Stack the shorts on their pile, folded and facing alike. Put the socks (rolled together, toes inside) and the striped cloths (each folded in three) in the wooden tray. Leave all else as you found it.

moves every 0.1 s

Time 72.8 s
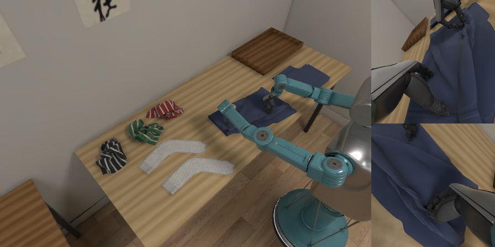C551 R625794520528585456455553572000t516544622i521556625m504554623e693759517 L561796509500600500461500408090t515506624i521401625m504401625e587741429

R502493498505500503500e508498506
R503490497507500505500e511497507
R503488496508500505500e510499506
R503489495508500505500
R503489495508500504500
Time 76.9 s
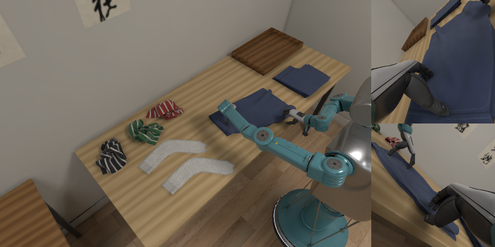C551 R643793501474591534446458572024t515528625i521566625m504566625e720773518 L561796509500600500461500408091t514506624i521401625m504401625e587740429

R500489499493504495500t500498500i500501500m500501500
R499487499493505496500t500493500i500507500m500507500e489511488
R496487497494503497500t500494500e493539459
R498488499494504496500t500497500i500503500m500503500e493560426
R501490502493506494500t500495500i500505500m500505500e483555409 Lm501500500
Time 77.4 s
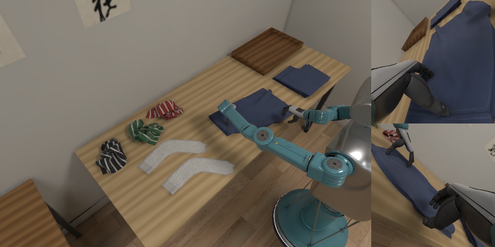C551 R643786500483596523448471580037t515521625i521573625m504573625e716787502 L561796509500600500461500408090t514506624i521401625m504401625e587740429

R501492506493507494500t500497500i500503500m500503500e474533419
R493496510495509496500t500493500i500506500m500506500e472511453 Lt500500501
R486499514497510498500t500497500i500502500m500502500e475498481
R482499515497510499500t500493500i500506500m500506500e476493493
R482499515497510500500t500497500i500503500m500502500e477492496
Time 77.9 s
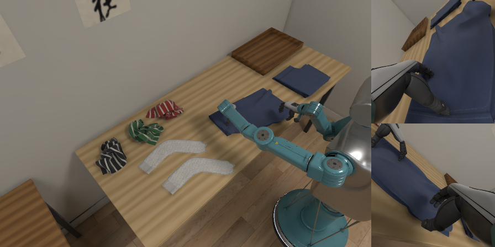C551 R639784505492599515459484590048t515515625i521578625m504579626e703793479 L561796509500600500461500408090t515505625i521401625m505401625e587740429

R482499515497510500500t501493500i500507500m500507500e478491498
R482499515497510500500t501498500i500502500m500502500e478490500
R483499515497509499500t500493500i500506500m500507500e479489501 Lt500501499
R483499515497509499500t500497500i500503500m500503500 Lm499501501
R482499515497510500500t500493500i500507500m500507500
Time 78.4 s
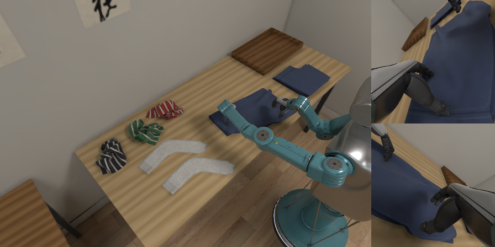C551 R630784512496599509476490597064t515507625i521586626m504586626e691787479 L561796509500600500461500408090t515506624i521401625m504401625e587740429

R482499515497510500500t500497500i500503500m500503500
R483499516497510499500t500493500i500506500m500507500e482484508
R483499515497509499500t500496500m500504500e483483511
R483499515497509500500t500494500i500506500m500506500e484482511
R483499515497510500500i500504500e484481511 Lm500500499
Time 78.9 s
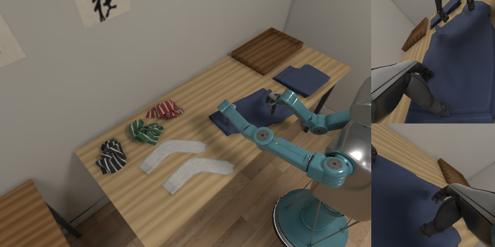C551 R620784520499600504494496600078t515500625i521594626m504594626e681779482 L561796509500600501461501408090t515506624i521401625m504401626e587740429

R483499515497510500500t500494500i500506500m500506500e485479512
R484502514497508500500e488481513
R488508510499504500500e496489512
R491515507e502496511
R493518506e505499510 Lt499500500
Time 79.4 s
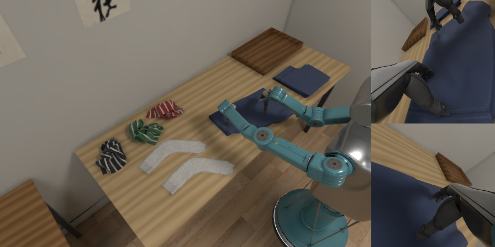C551 R613787526500600500505500600090t515494625i521600626m504599626e676771488 L561796509500600500461500408090t515506624i521401625m504401625e587740429

R492518506e504498509
R492518506e503497509
R493516505e502497508 Lt500499500
R497511503e503499506
R499507501e503500505
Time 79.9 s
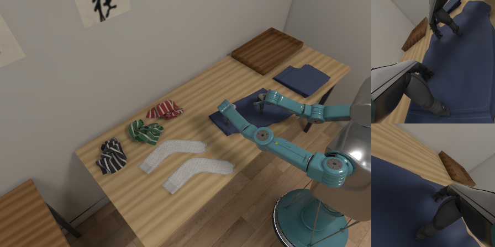C551 R610795528500600500505500600090t515494625i521600626m504599626e678770493 L561797509500600500461500408090t515506624i521401625m504401625e587740429

R500505500e503500504 Lt500500501m500500501
R500505500t500499500e502500503
Rt500503501i500498501m500499500
R500501500t500508502i500495501m500498500
Rt500513502i499492501m500496500 Li500502501
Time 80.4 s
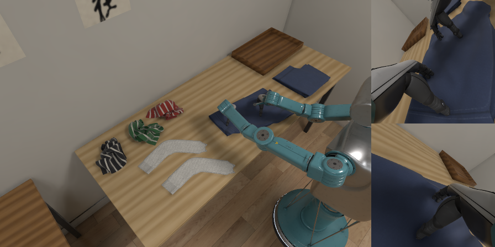C551 R610797528500600501505499600088t515496625i521598626m504599626e678769494 L561796509500600500461500408089t515505625i521401625m504401626e587740429

Rt500516502i499490501m500495500 Lt500496501i500505501m500502500
Rt500512501i500494501 Lt500491502i500508502m500503500
Rt500506500i500497500 Lt500488502i500509501m500504500
R500502500t500499499i500501499 L500502500t500490502i500506501
R500503501500499500500t500495499i500503499m500501500e503499505 L499503500500499500500t500494501i500503500
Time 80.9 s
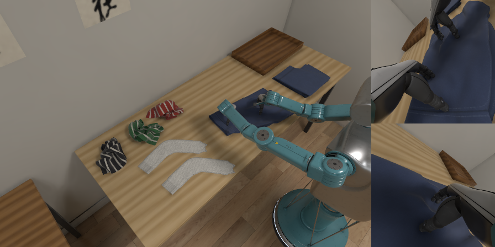C551 R610796528500600500505500600070t515507627i521590627m504595626e678769494 L561796509500600500461500408076t515498627i521410627m504404626e587740429

R500503502500496500500t500494499e506500510 L501503496500495500500t500498500
R501502503500492500500m500500499e509501511 L506503490500492500500t500500499i500499500m500500499e473512463
R501502503500490500500t500496499i500502500 L509503486500491500500t501502499i500498499
R501502504500490500500t499497499i500502499e510501511 L511503485500490499500t502504499i500498499
R501502504500490500500t499497499i500502499m500501500e510500512 L510503487500490499500t502504499
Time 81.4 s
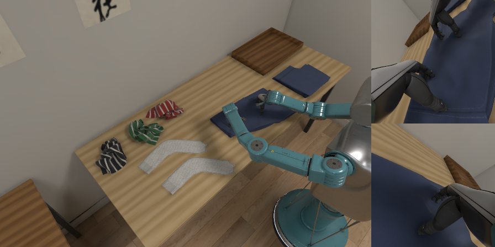C551 R610797529499600500494499600078t516501625i521593626m504595625e683770499 L564796505499600500472500404077t513498626i521408626m504404625e577744414

R500502504500490500500e510499512 L510503487500490499500
R500501504500490500500t499500500m500500501 L510503488499491499500t502503500m500501501
R500501504500490500500 L511503488499491499500t502502500
R500501504500491500500 L511503488500490499500
R499501504500491500500 L511503488500490499500t501502499i500499500m500501500
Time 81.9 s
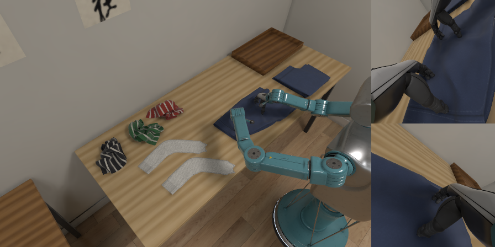C551 R610797531499600501475499597081t516498625i521594625m504594625e687770504 L569796499499600501491500400081t514501625i521407626m504403625e572744404

R499502504500490500500 L511503489499490499500
R498502504499490500500 L512503490499491500500
R498501504499490500500 L512503489499491500500
R498501503500490500500 L512503490500490499500e496498490
R498502503500490500500 L512503490500490499500
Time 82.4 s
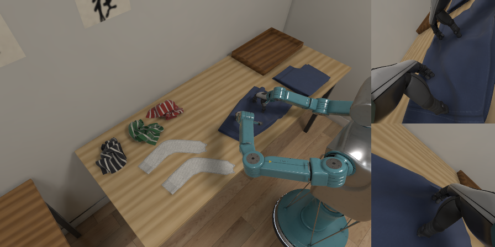C551 R609797533500600500458500591080t515499625i521594625m504594625e690770506 L575797494500600501508501400083t514502624i521406626m504403625e570744397

R498502503500492500500 L511502492499492500500
R499501502500495500500 L506502495499495500500
hold
hold
hold
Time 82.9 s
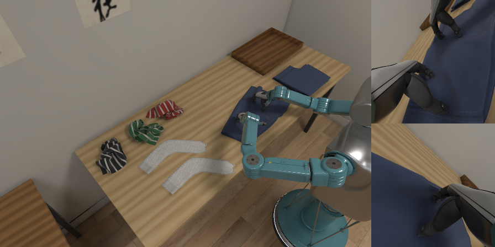C551 R609797534500600500451499587080t515499625i521594625m504594625e691770507 L578796492499600501516501401083t514502624i521406626m504403625e570744396

R498501502500496500500 L506503496499496499500
R497501503500492500500 L510503493499492499500
R497501503500491500500 L513502492499490500500
R497501503500491500500 L513502492500490500500
R497501503499490500500 L513503493500491500500
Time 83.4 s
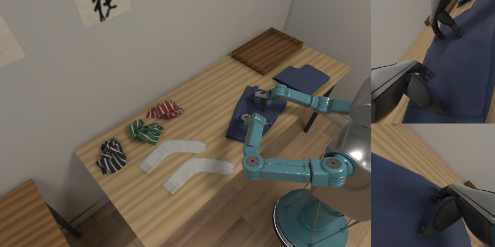C551 R608797535500600501441499581080t515499625i521594625m504593625e692769509 L582796489500600501528501404083t514502624i521406626m504403625e570745395

R496501502499490500500 L513503493499491500500
R496501502500490500500 L513502494499490499500
R496501502500490500500 L513502494499490499500
R496501502500490500500 L514503494499490500500
R495501502500491500500 L514503495500490500500
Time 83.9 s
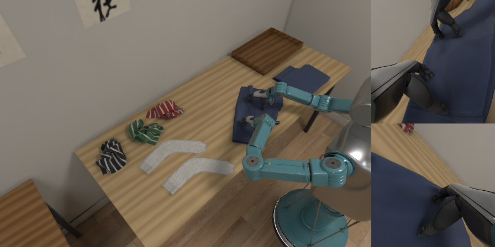C551 R606797536500600500427500568080t515499625i521594625m504593625e694768511 L589797486499600500546501411083t514502624i521406626m504403625e571747396

R495501502500491500500 L514503495500490499500
R495502501500490500500 L514502496499491499500e503502508
R496501501500490501500 L514502496499491500500e504502510
R495501501499490500500 L513502497499490500500e505504510
R495501500499490500500 L513503497499490500500e506505511
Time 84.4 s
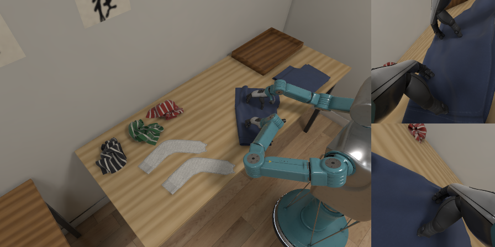C551 R603797536500600500416500554080t515499625i521594625m504593625e694767512 L596796484500600500560501420083t514502624i521406626m504403625e573749400

R494501500500491500500 L513503497500490500500e506505512
R495502500500491500500 L514502497500490500500
R494501499500490500500 L514502498499491499500
R494501499500490500500 L514502499499491499500
R494501499500490500500 L513502499500490500500
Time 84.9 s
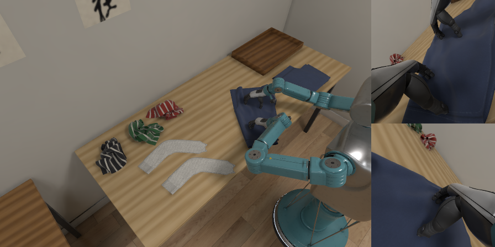C551 R601797536500600501408500539080t515499625i521594625m504593625e693765513 L602796483500600501573501432083t514502624i521406626m504403625e576751406

R494501499499490500500 L513503499500490500500
R494501499499490500500 L513502500499490500500
R494501498500491500500 L513502500499490499500
R494501498500491500500 L513502501500491499500
R494501498500490500500 L512502501500491500500
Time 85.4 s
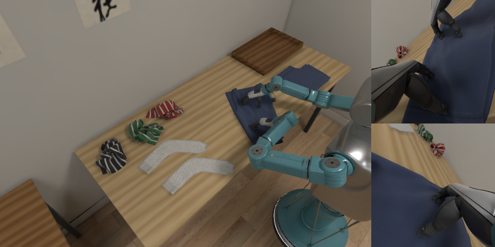C551 R598797535500600500403500522080t515499625i521594625m504593625e690762513 L608797484500600501584500446083t514502624i521406626m504403625e581755413

R494501498500490500500 L512502501499490500500
R494501497500490500500 L513502501499490500500e511501516
R494501497500491500500 L513502502500490500500e511498516
R494501497500491500500 L512502503500490500500
R494501497499490500500 L511502503500491499500
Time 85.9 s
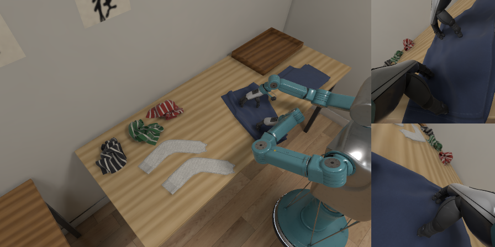C551 R595797533500600501400500505080t515499625i521594625m504593625e687759512 L614797485499600501592501461083t514502624i521406626m504403625e587755421

R494501497499490500500 L511502503500491499500e510496515
R494501497500491500500 L510502503500491500500e507487516
R496501498 L507502502499494500500e505490511
R498501498500498500500 Le502496504
hold
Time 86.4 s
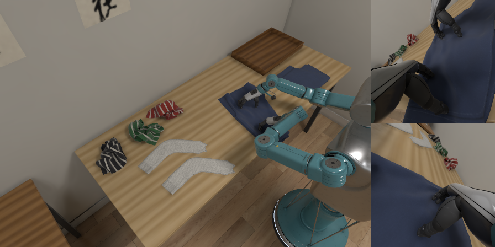C551 R593797532500600500400500495080t515499625i521594625m504594625e683756511 L617797486500600500596500471083t514502624i521406626m504403625e590752427

hold
hold
R502501499 L502502498
R504502497 L504502496e500499500
R505502495 L505502495e499497501
R504500495 L505501495e499495502
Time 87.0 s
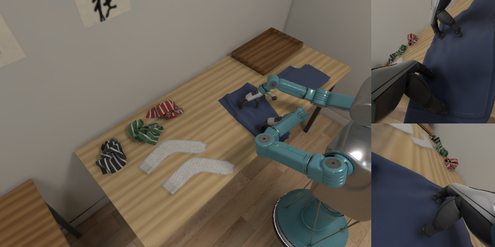C551 R594797531499600500400499495081t514499625i521595625m504595625e685758512 L619797484500600500596500471083t515502624i521406626m504403625e590751427

R502495497t501500500 L503496497e498491503
R501490499 L502490498e497486504
R501486500 L501486499e497483504
R502484500 L499485499500501500500e496482502
R513482498500505503500t500499500 L495484494502506502500e489478496
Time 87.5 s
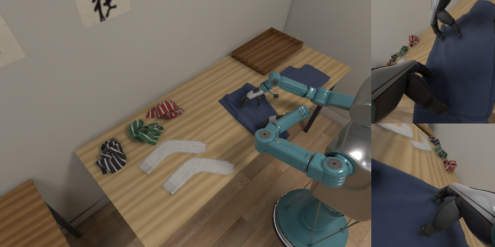C551 R595790530499600500400499495080t515499625i521595625m504595625e686757513 L619791483499600501595501469083t515502624i521406626m504404625e588744429

R526482496501510506500t500501500i500499500m500499500e536518514 L490484487503511505500t500498500m500502500e481473488
R535482494501512507500t500502500i500497500 L488483483504514506500t501496501i500501500e479469484
R535481493501512507500t500500499m500498500 L488483483504515506500t500498500m500502500e480467481
R535482493501512506500t500503500i500497500m500497500 L487483482503514506500i500499500e481467479
R534482494501512506500t500503501i500497501 L487483482503514506500t500495500i500502500m500502500e483468477
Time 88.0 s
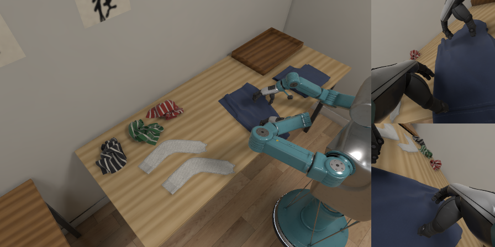C551 R613781527487599504402486517076t515501625i521591625m504592625e706766519 L612782475489599509584514447079t515500625i521406626m504406625e578728420

R535482494501512507500t500502500i500498500 L488484482503514506500t500499500i500501500m500502500e482474473
R534481494501513507500t500503500i501496500m500495500 L487484483504514506500t500496500i500506500m500505500e483481469
R534481494501513507500t500501500 L487484483504514506500t500497500i500503500m500505500
R532483495501511506500t500503500i500496500m500495500 L488485484503514505500i500503500m500505500
R520490497500507503500 L493490489502509503500t500497500i500503500m500504500
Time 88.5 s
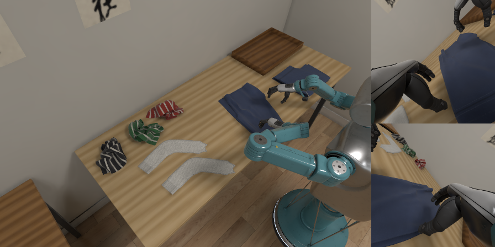C551 R628772525476597510410475535068t515504625i521587625m504587626e722771520 L607774467483597518567525430069t515495625i521411626m504412625e570718403

R507496499500503501500 Lt500497500
Rt500502500 Li500503500
Rt500502500 Lt500497500i500501500m500502500
Rt500501500i500498500m500499500 Lt500500499m500501500
Rt500500499i501500500m500500499 Lt500497500i500502500m500502500 B497501500
Rt500501500i500498500m500499500 Lt501490500i500507500m500503500 B486502500
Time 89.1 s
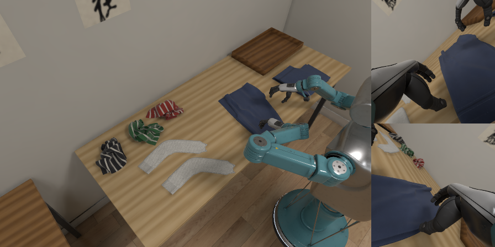C551 R630771525476597510411474537062t515507625i521584626m504585625e723771519 L606773466483597520565526428062t515492624i521414626m504415625e569718400

Rt500508500i500495500m500497500 Lt500501500i500501500m500499500 B472505499
Rt500501500i500501500m500501500 Lt500503500 B459507499
R501499498m500501500 B449509498
Lt500502500 B444510498
B443510498
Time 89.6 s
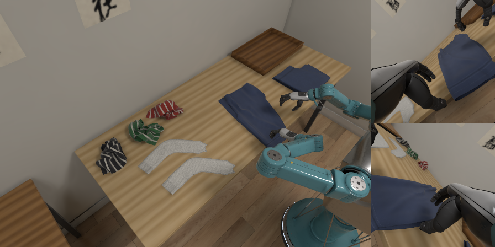C551 R643771505476597510411474538061t515509624i521585626m504585625e736771500 L619773447483597520565526428061t515491625i521415626m504415625e582718382

B447509499
B455507499
B466506499
B479504499
hold
